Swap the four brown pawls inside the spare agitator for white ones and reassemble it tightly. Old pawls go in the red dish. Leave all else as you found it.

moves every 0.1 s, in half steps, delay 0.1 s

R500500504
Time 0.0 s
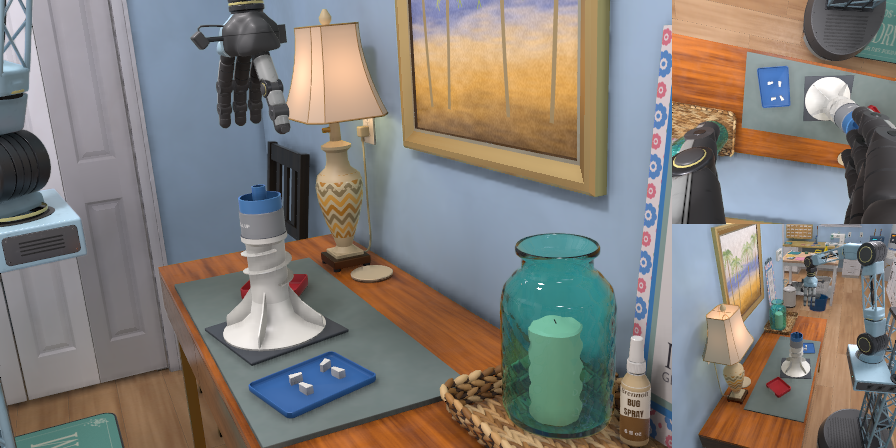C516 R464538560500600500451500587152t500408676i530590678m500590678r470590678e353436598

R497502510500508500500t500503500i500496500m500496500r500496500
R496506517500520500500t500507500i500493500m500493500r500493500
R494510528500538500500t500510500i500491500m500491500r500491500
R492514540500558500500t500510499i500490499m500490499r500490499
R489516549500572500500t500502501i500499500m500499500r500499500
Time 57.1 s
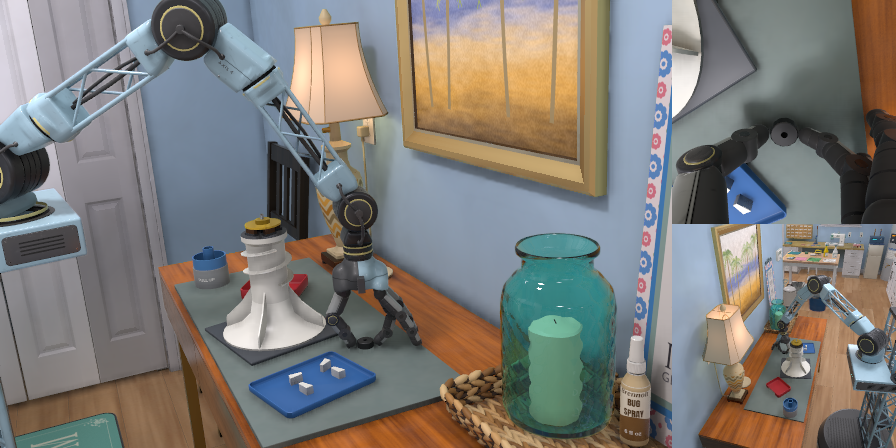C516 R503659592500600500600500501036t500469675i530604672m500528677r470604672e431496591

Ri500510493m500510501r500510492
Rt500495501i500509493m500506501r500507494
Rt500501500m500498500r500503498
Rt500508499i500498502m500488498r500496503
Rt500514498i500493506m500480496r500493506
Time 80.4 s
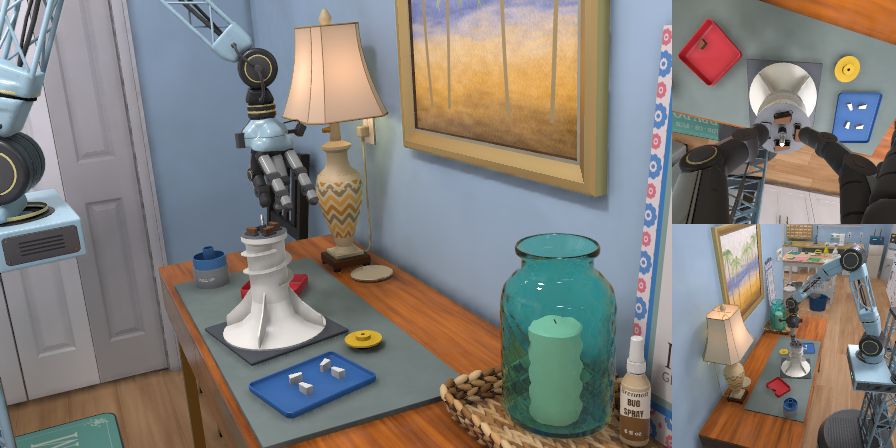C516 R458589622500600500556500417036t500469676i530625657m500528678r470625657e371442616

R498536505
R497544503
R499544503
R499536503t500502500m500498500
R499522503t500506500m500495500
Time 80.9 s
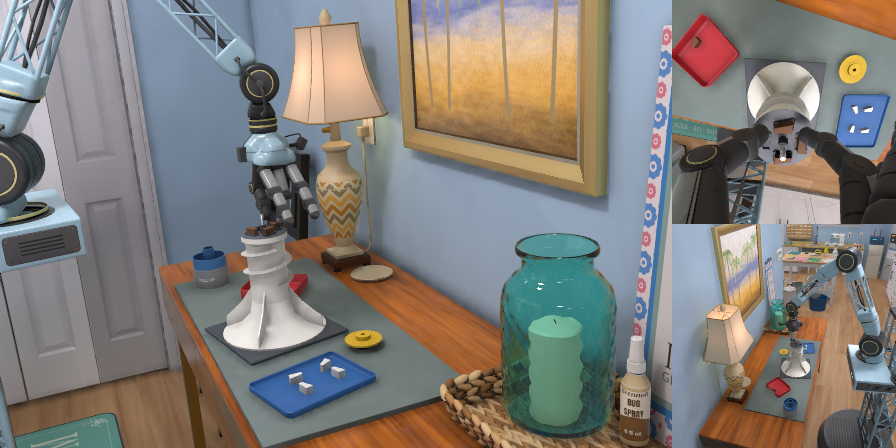C516 R458596622500600500556500417036t500469676i530625657m500528678r470625657e376444617

R497512503
Rt500506500m500495500
Rt500506500m500495500
Rt500502499m500498499
Rt500505498i500496503m500492497r500497503
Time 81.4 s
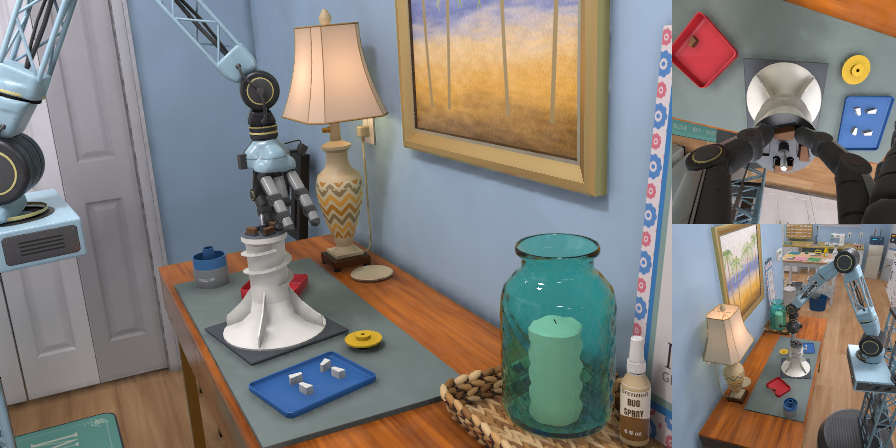C516 R458600623500600500556500417024t500475676i530625657m500523678r470625657e378445617

Rt500509497i500493506m500486495r500493506
R499504503t500511496i500493506m500483494r500493506
R499502503i500492506r500492506
R499494503t500511496i500492506r500492506
R500484504i500492506r500492506
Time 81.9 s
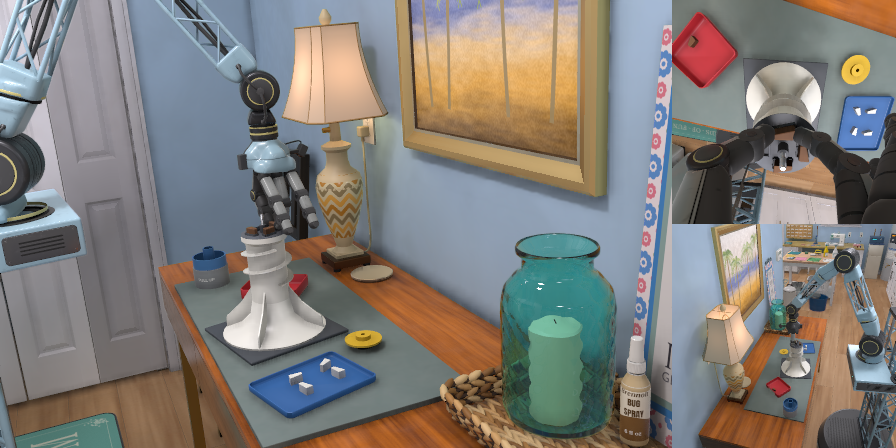C516 R458600622500600500556500417020t500477675i530617663m500521677r470617663e378445617

R497470514500496500500i500492505r500492505
R493462526500492500500i500492505r500492505
R490464551500486500500i500492505r500493505
R487476576500478500500i500492505r500492504
R486502596500470500500i500493504r500496502
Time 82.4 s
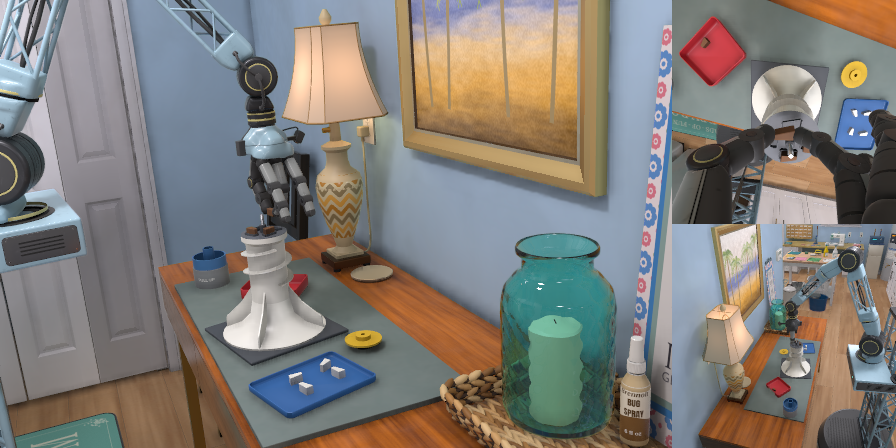C516 R457592627500600500560500420020t500477675i530605671m500521677r470606671e373442618

R484528603498466501500i500496502r500500499
R483556599498464501500r500497501
R484574592500462500500i500498500
R486586585502462499500r500494503
R487592582502464499500i500497501r500495502e579546516
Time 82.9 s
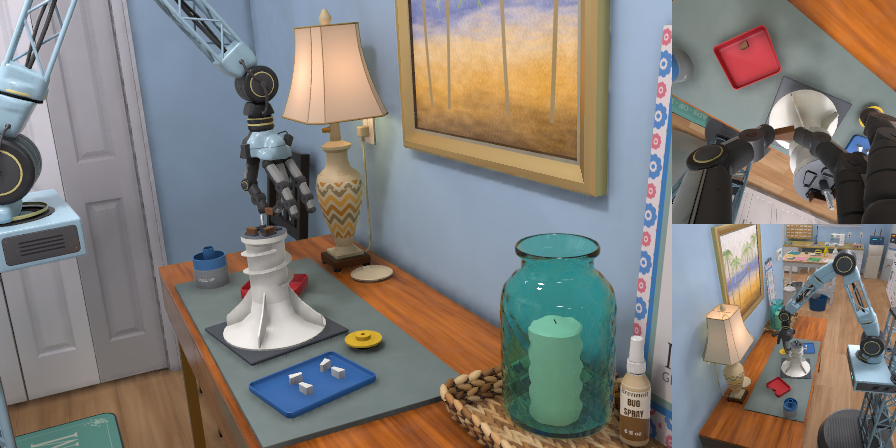C516 R454599650500600499580499439020t500477675i530598675m500521677r470600674e379446627

R487596582500464500500
R486598580500466500500
R486598579502470499500
R485596572502476499500
R488590558502486499500
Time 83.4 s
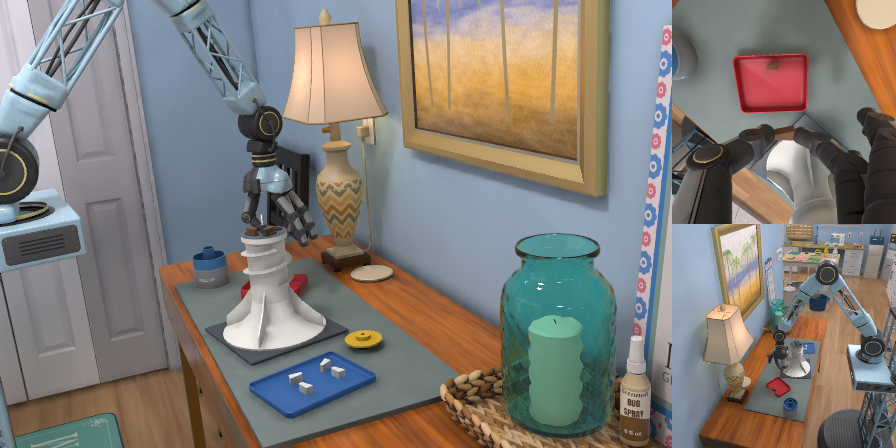C516 R450625673500600500596500471020t500477675i530595676m500521677r470594676e396460641

R493580543502494499500
R496560523
R498540511
R499520503
hold
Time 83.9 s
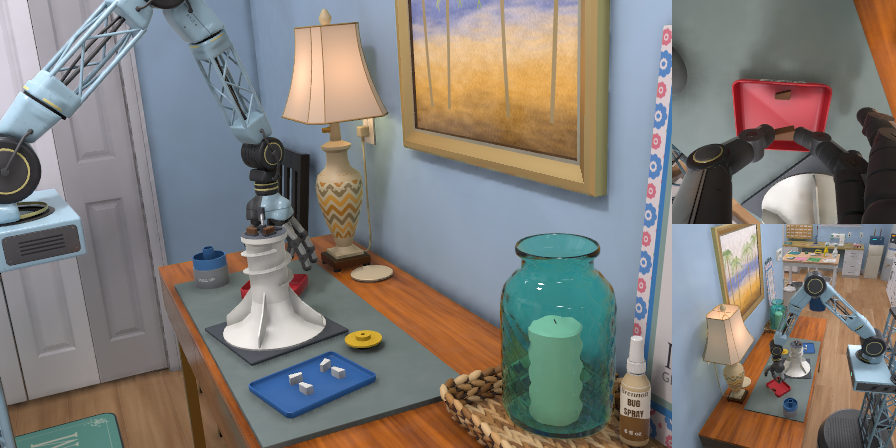C516 R449643683500600500597500477020t500477675i530595676m500521677r470594676e405472652

hold
hold
R498512507
R500524511
R501544514
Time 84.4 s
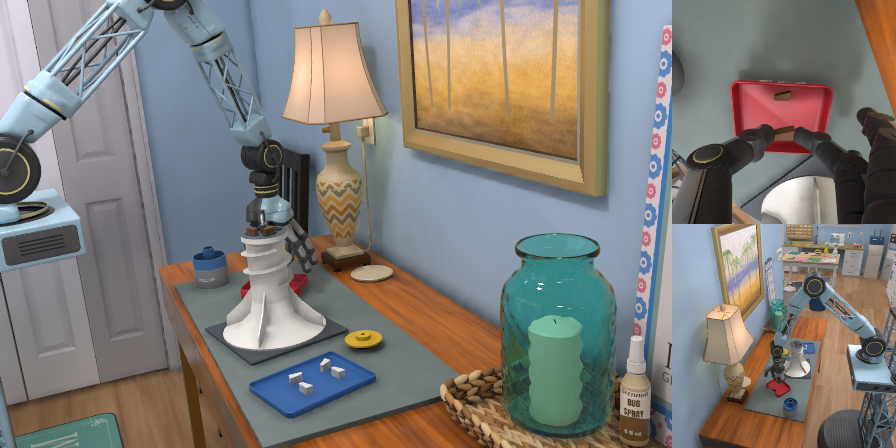C516 R449644683500600501597500477020t500477675i530595676m500521677r470594676e406473653

R503556512
R500556506
R501544504499500498500
R498528501
R496516501
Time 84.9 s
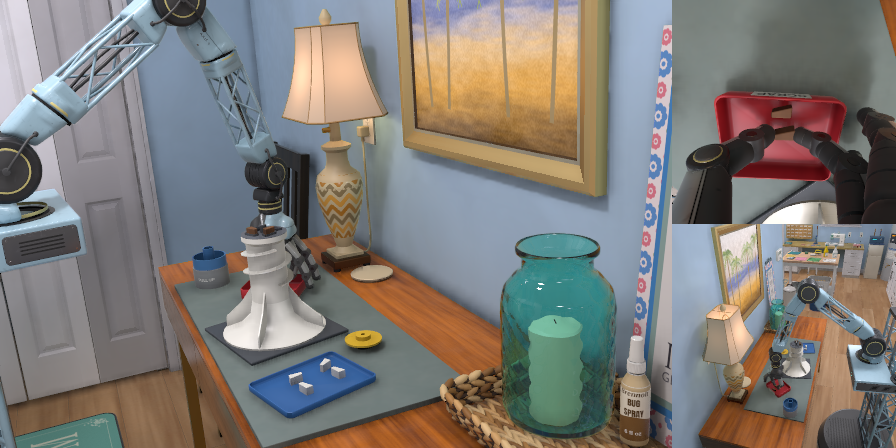C516 R449655685500600500597500477020t500477675i530595676m500521677r470594676e411482659

R499508503
hold
hold
Rt500505499m500492498
R498502501t500501500m500499500
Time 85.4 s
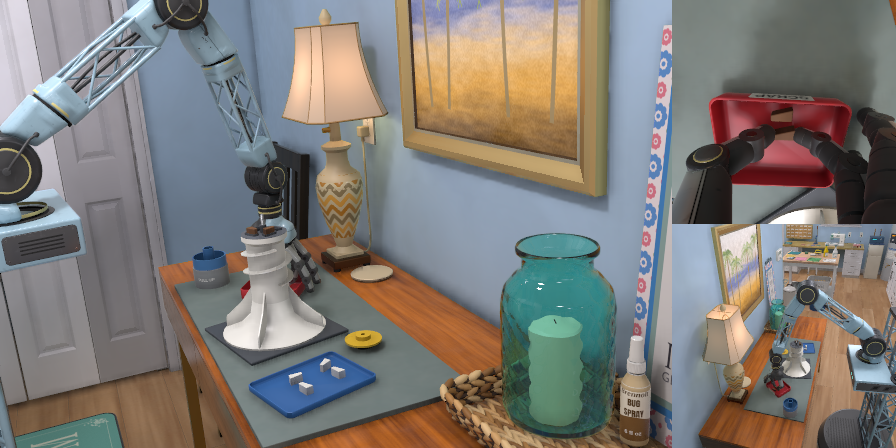C516 R449658685500600500597500477020t500477675i530595676m500521677r470594676e411483660

Rt500499500m500501500
hold
Rt500499499m500500499
Rt500498500m500500499
Rt500494500i500502499m500504500r500502499
Rt500490500i500515492m500509500r500515492
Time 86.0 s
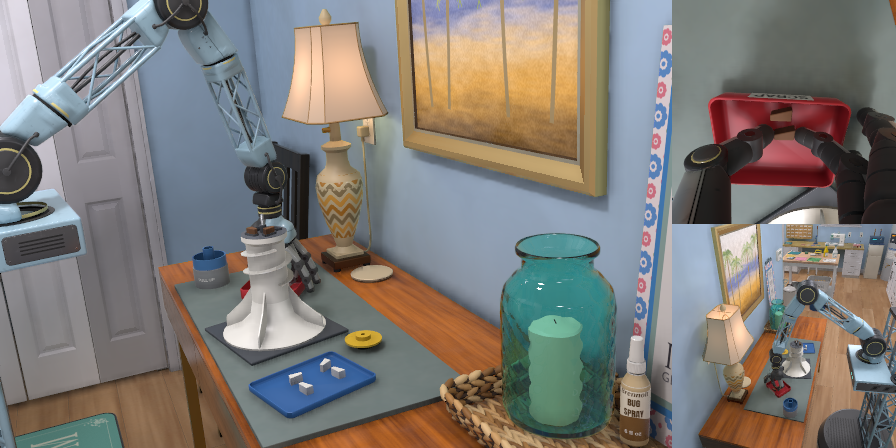C516 R449658685500600500597500477024t500475675i530595676m500523677r470594676e411483660

Rt500489501i500520489r500520489
Rt500494501i500520488r500520488
Rt500498501i500515489m500502501r500516489
Ri500510492r500511492
Rr500507494
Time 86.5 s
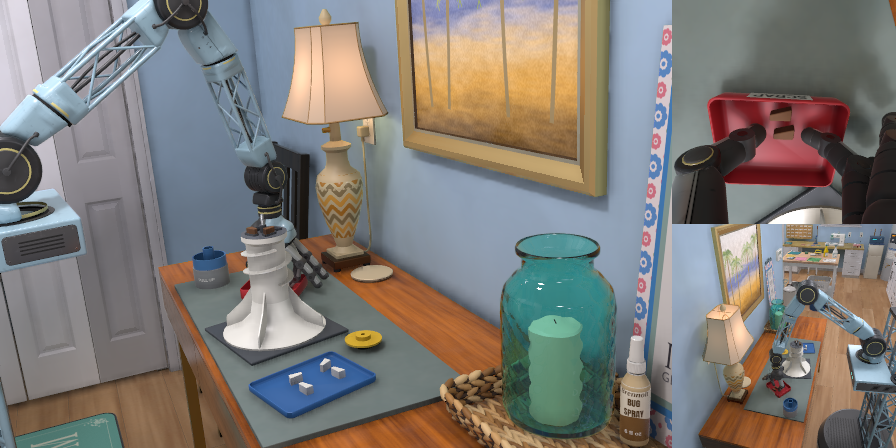C516 R449658685500600500597500477043t500466676i530619662m500532678r470618663e411483660

Ri500505496
hold
Rr500503497
R499498503i500502498
R499490503r500504496
R498472501
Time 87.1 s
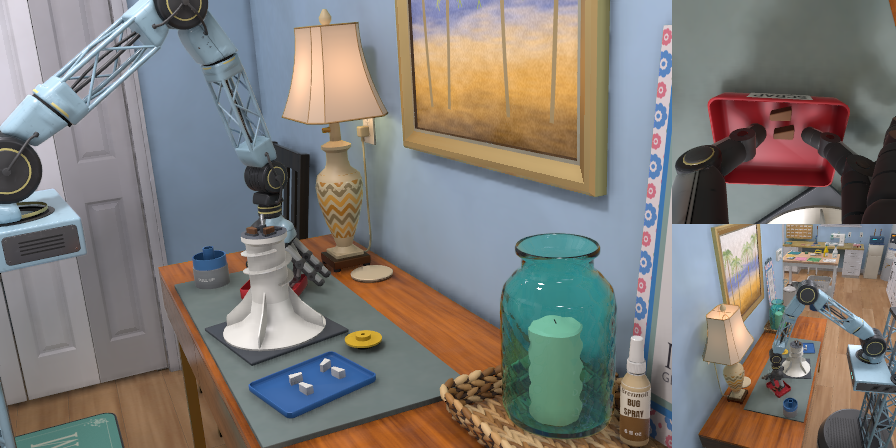C516 R449658685500600500597500477043t500466676i530623659m500532678r470622660e411483660

R499452496500502500500e499462438
R499434486500506500500t500501500i500502498m500499500r500503497e490448425
R499418470500510500500t500505499i500501499m500494499r500502498
R497408454498516501500t500502500i500502498m500498500r500503497
R496402441499522503500t500503499m500496499r500503497
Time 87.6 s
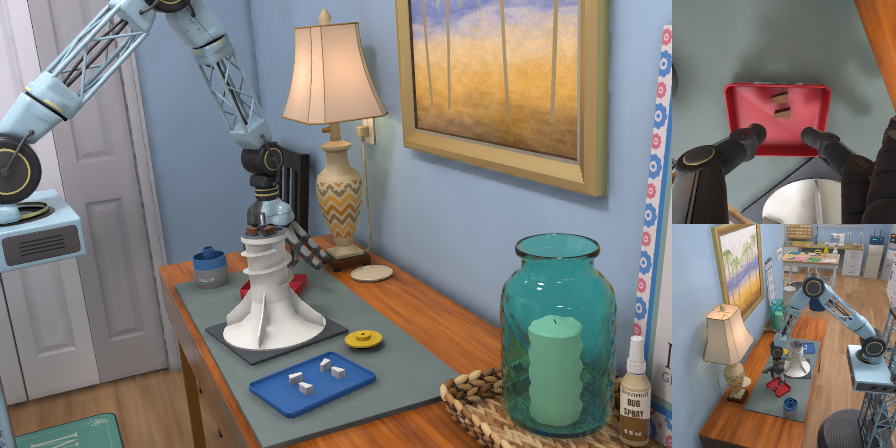C516 R449646683501600500597499474042t500466676i530622659m500531678r470622660e405472652

R496402431499526503500t500501500i500504496m500500501r500505496
R497402426500526500500m500500501
R497402426500526500500m500501500r500504497
R497402426499528503500i500504496r500501499
R497402426499528503500
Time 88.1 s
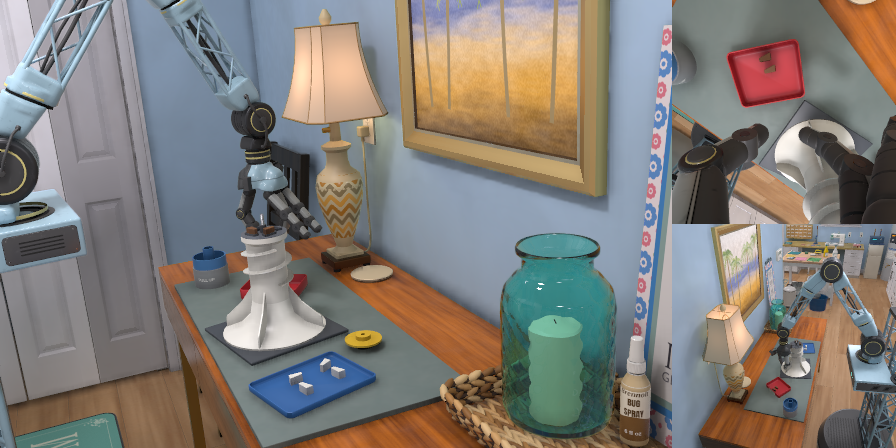C516 R449617663501600501588500453036t500469676i530622659m500529679r470625657e388453635

R497402426498526501500
R497408422498526501500
R498418417499526503500r500502498
R499438408499526503500
R499462397498526501500
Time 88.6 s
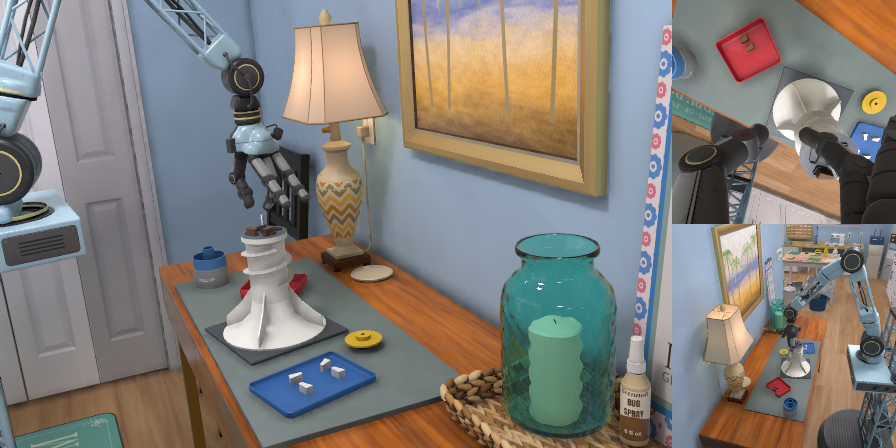C516 R448594644501600501576500435037t500469676i530622659m500529678r470623659e367441621

R497484398498526501500
R497502411498524501500r500503497
R497512432498518501500
R497516458498512501500e531508475
R498512484
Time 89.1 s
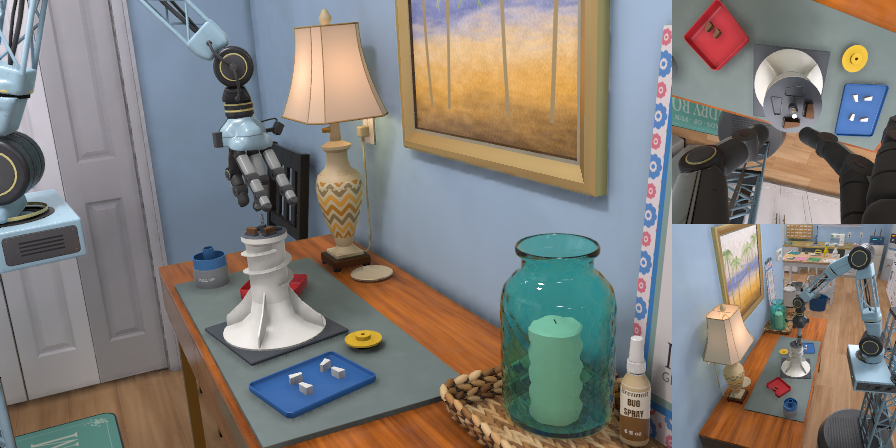C516 R447587618500600501558501419037t500469676i530622659m500529678r470623659e361438614

hold
hold
R500502504
hold
R501508502
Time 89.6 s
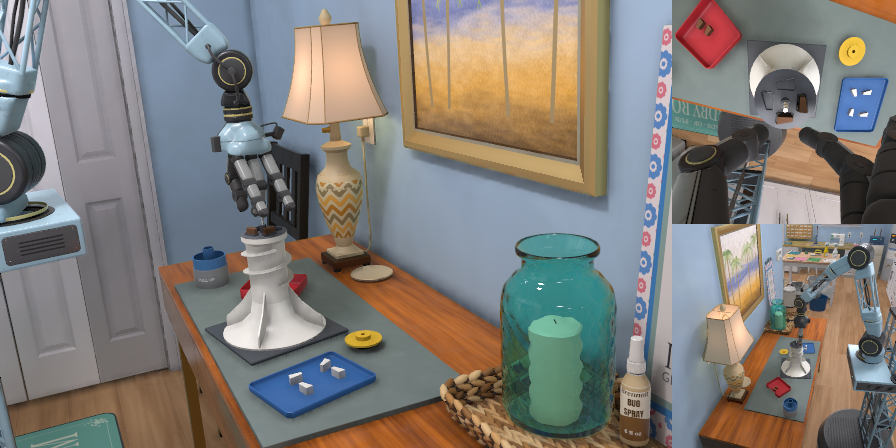C516 R447589615500600500556500417037t500469676i530622659m500529678r470622659e362438613

R501514502
R499528503
R499542503
R500546504
R500540504
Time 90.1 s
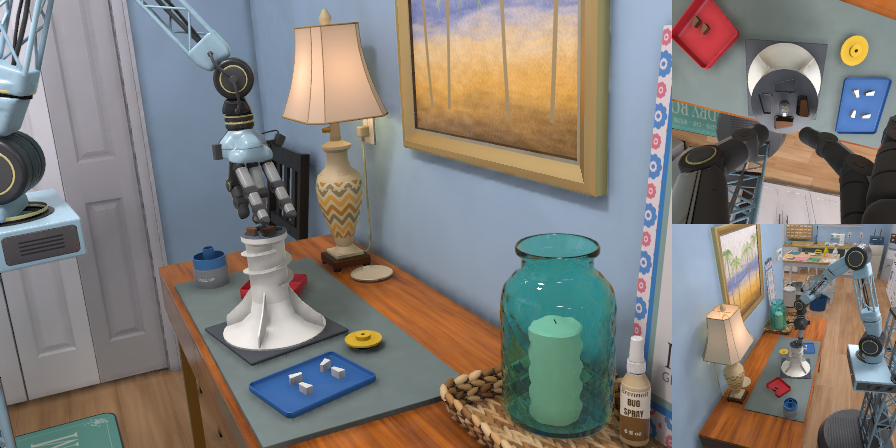C516 R447594615500600500556500417037t500469676i530622659m500529678r470622659e366440613

R497528503t500503500i500503497m500497500r500502498
R497518503t500505500m500493500
Rt500505500m500495500
Rt500505500i500503497m500495500
R499504503t500505500m500495500
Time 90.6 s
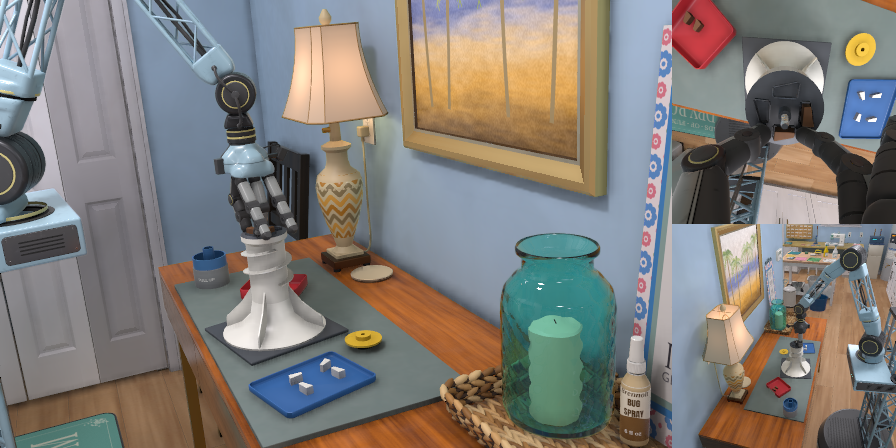C516 R447600615500600500556500417028t500473676i530621660m500524678r470622660e371441614

Rt500505500
Rt500502499m500497499
Rt500506498i500501499m500490496r500500499
Rt500510496i500497503m500484493r500496503
R499496503i500494505m500484493r500493505
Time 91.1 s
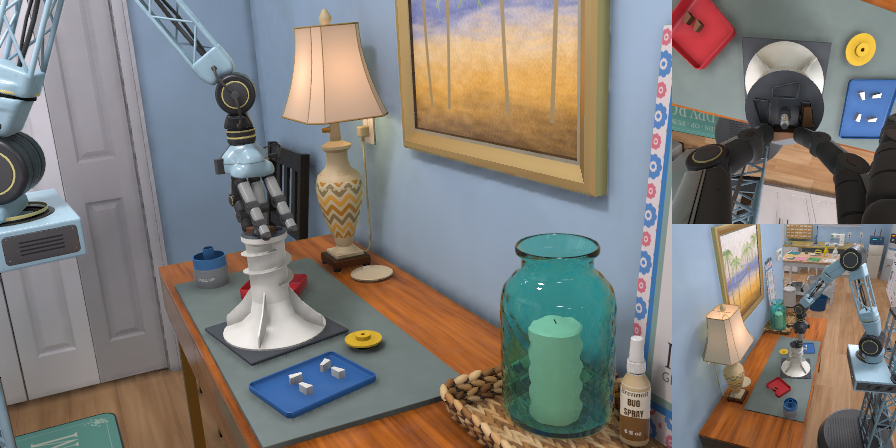C516 R447600615500600500556500417021t500476676i530619662m500520677r470619662e371441614

R499482503t500511496i500493505m500484494r500494504
R500458504i500493505r500497502
R498432507i500494504r500499500
R497420520500496500500i500493504
R498420539500490500500
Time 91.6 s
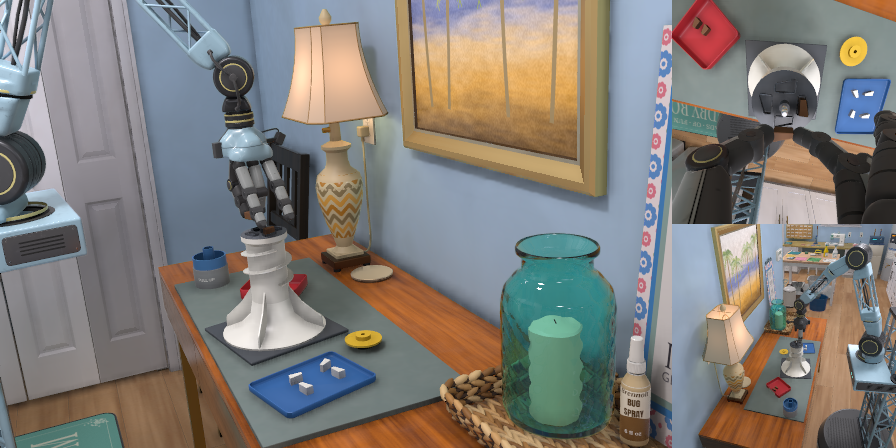C516 R447590615500600500556500417020t500477675i530610669m500520677r470605672e364439614

R500442566498484501500i500494504r500504497
R501476590499476503500i500493504
R500514603501470502500
R499546601501468502500i500498501
R500572592500466500500i500498500
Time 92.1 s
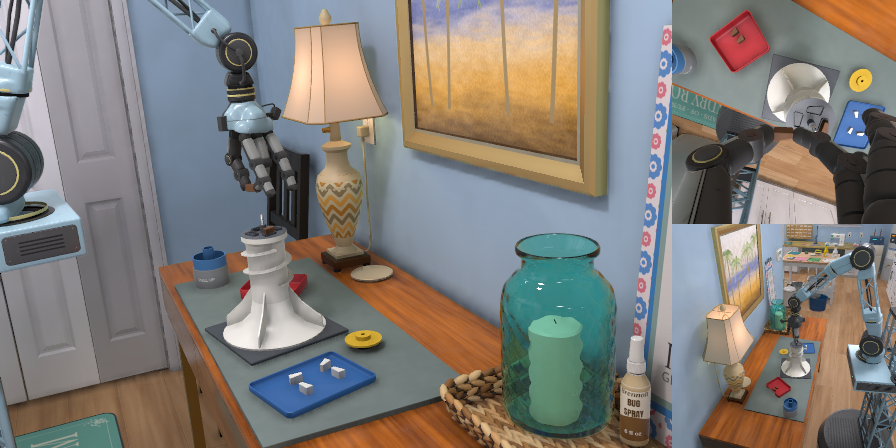C516 R447581633500600500570500428020t500477675i530600674m500520677r470602674e358437617

R500592584500466500500
R499606580500464500500i500497501e597542518
R498610576502466499500i500496502
R499610575502466499500
R499608575502466499500
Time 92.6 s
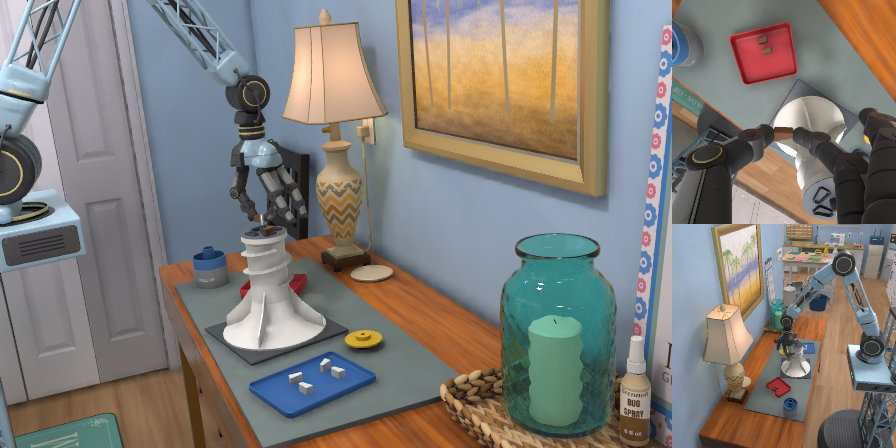C516 R447606656499600500590501456020t500477675i530596676m500520677r470602674e378446626

R498610576501470497500
R498612572501478497500
R499606563501484497500
R499598548
R499578530
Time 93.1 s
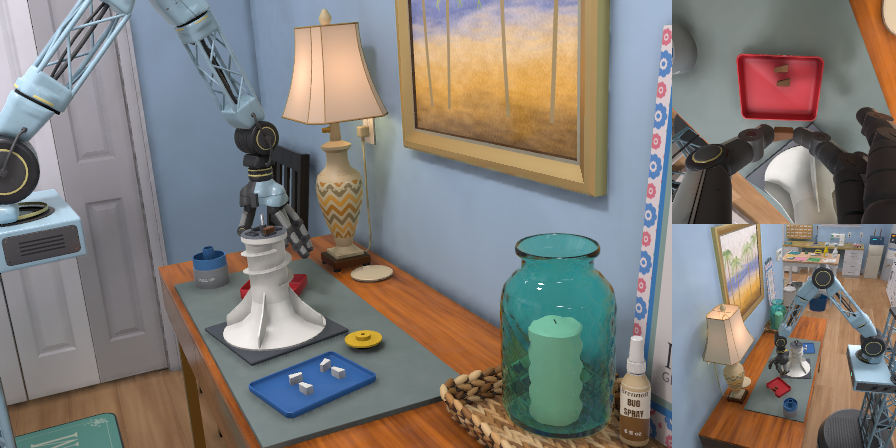C516 R447631673499600500597500476020t500477675i530594677m500520677r470602674e398463644

R500554515502500499500
R500532504
hold
hold
hold
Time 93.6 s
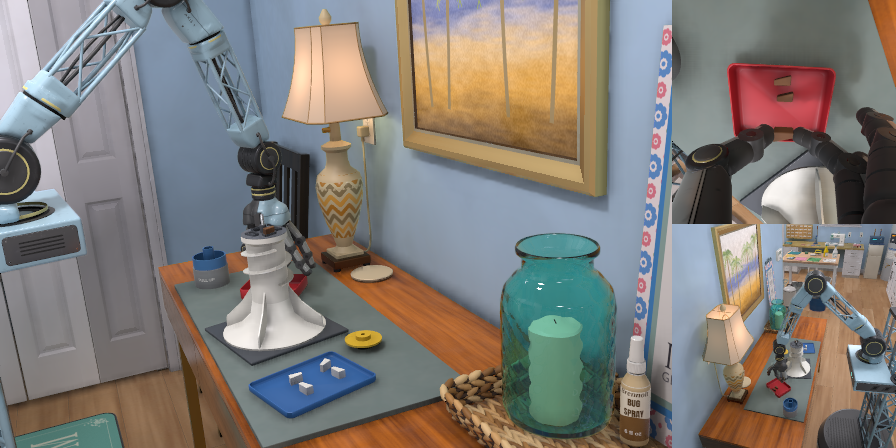C516 R447644677500600500597500477020t500477675i530594677m500520677r470602674e405471650

hold
R498512507
R500524511
R501544513498498501500
R501556513
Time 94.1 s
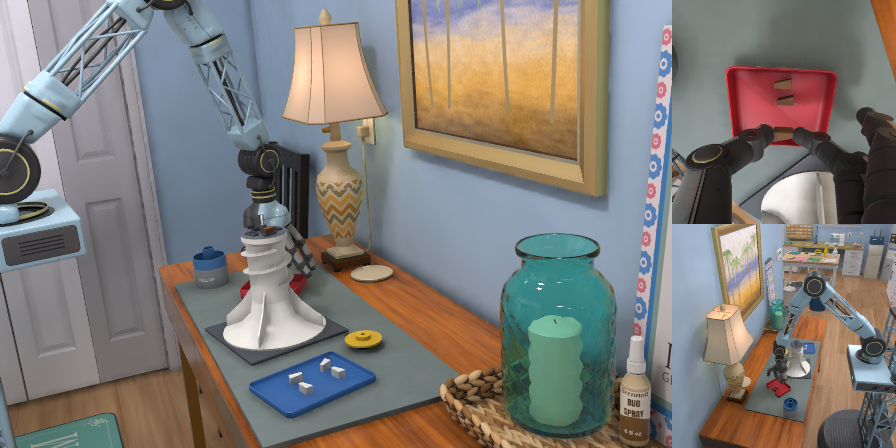C516 R448647678500600500597500477020t500477675i530594677m500520677r470602674e406473652

R497554510
R498544505
R498530501501500497500
R500518500
hold
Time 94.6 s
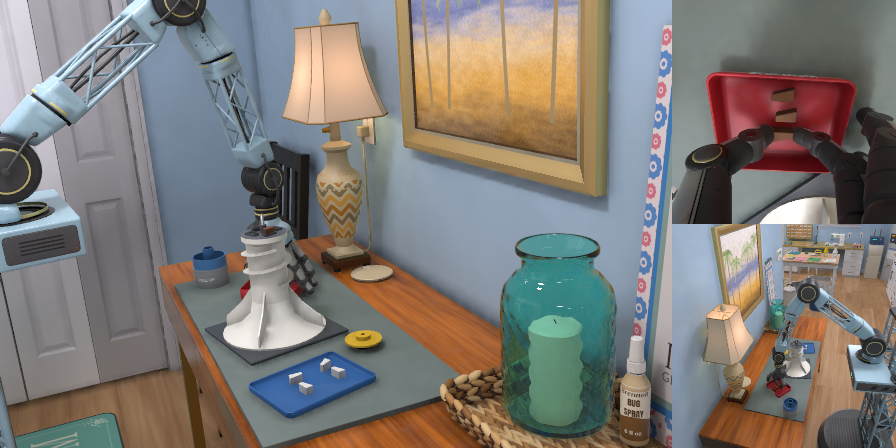C516 R448657679500600500597500478020t500477675i530594677m500520677r470602674e411481657

hold
Rt500508497m500488496r500505497
Rt500503499m500496499r500502499
Rt500499500m500501500r500501500
hold
Rt500499500r500499500
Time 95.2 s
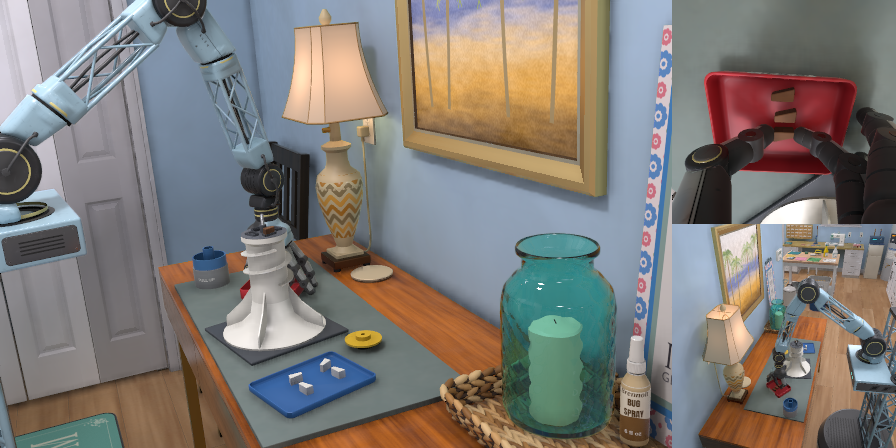C516 R448658679500600500597500478022t500476675i530594677m500522678r470603674e411482658

Rt500498500m500500499r500498501
Rt500496500i500506497m500503500r500504498
Rt500491500i500514493m500508500r500511493
Rt500489501i500519489m500509501r500514491
Rt500490501i500517489r500514490
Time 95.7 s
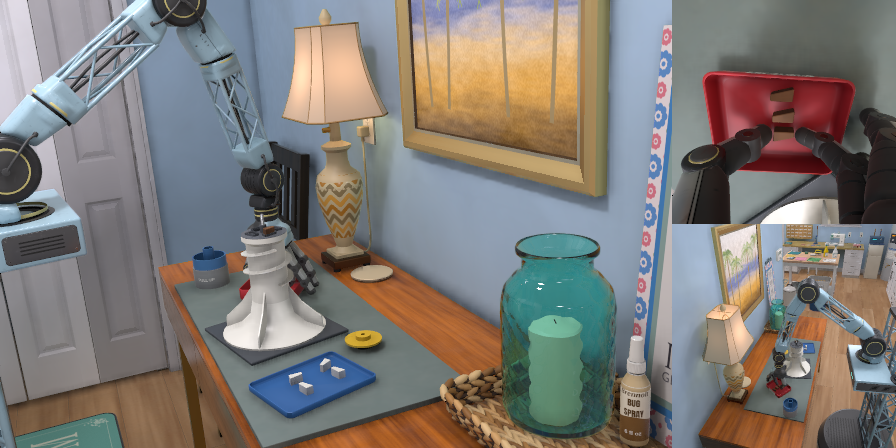C516 R448658679500600500597500478027t500473675i530597675m500524677r470604673e411482658

Rt500492501i500514489r500512490
Ri500511491m500501500r500508493
Ri500508494r500506495
Rt500499500i500505496
Rt500505499i500500501m500493498r500499500
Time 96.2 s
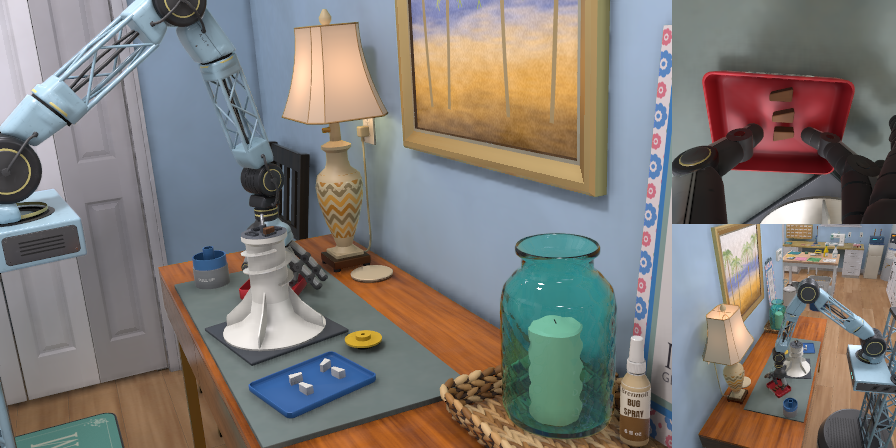C516 R448658679500600500598500478046t500462676i530623658m500531678r470623659e411482658

Rt500510498i500495505m500487496r500496504
R498500501t500513497i500492506m500483495r500493506
R498492501t500500501i500502498m500506502r500503498
R498482501
R500464500i500505495m500513504e505470440
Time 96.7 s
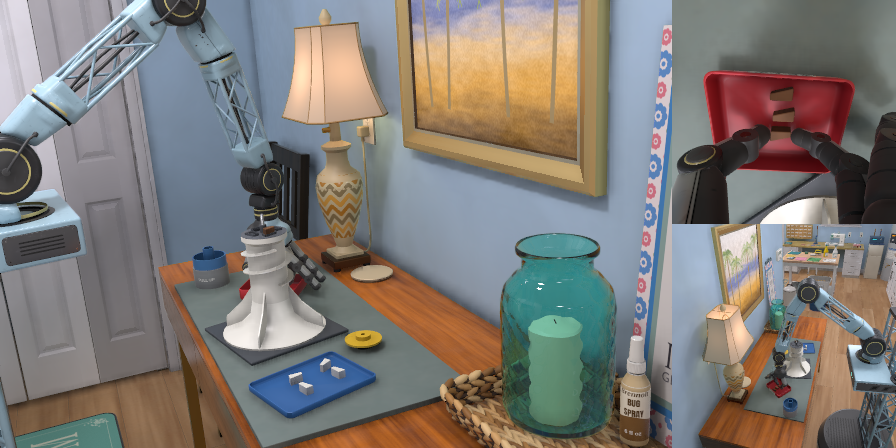C516 R447657679500600500598500478025t500471674i530616665m500520675r470620661e411481657

R500444496500496500500t500501501i500505496m500502501
R501424480500490500500t500502500i500505496
R502414467498486501500i500506494
R506406450499480503500i500504496
R508404439499474503500
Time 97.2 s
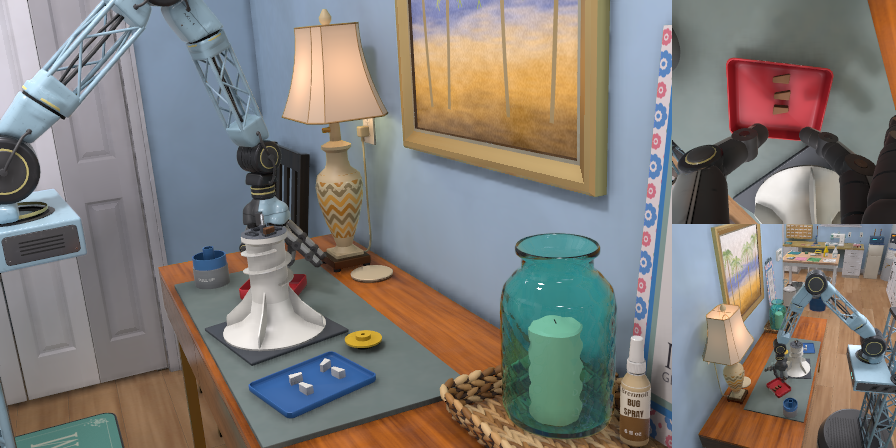C516 R448641675501600500599499484037t500469676i530622659m500529678r470624657e404469647

R509402430501472502500
R507402431501472502500
R507404431498472501500
R508404432498470501500
R508402432499470503500
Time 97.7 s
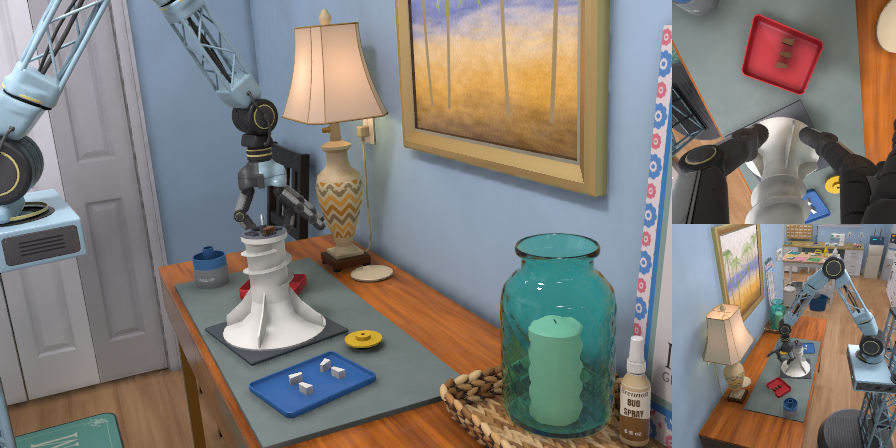C516 R450617659501600501600499506037t500469676i530624657m500529678r470624657e390452624

R509404430499472503500
R511414425499472503500
R511426418499472503500
R513448407500472500500e472488434
R513470402500472500500e489498438
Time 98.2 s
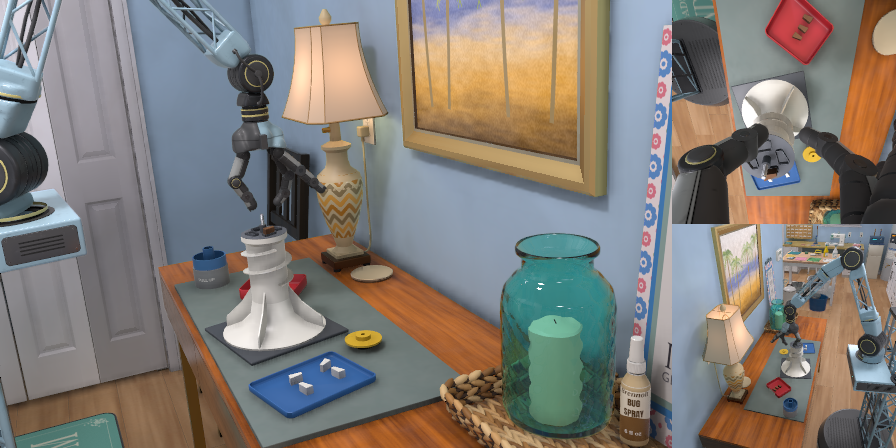C516 R453590637500600500594500535037t500469676i530624657m500529678r470624657e372442609

R513494407498474501500
R513510422498478501500
R508516450498484501500
R502514473498490501500
R500510494
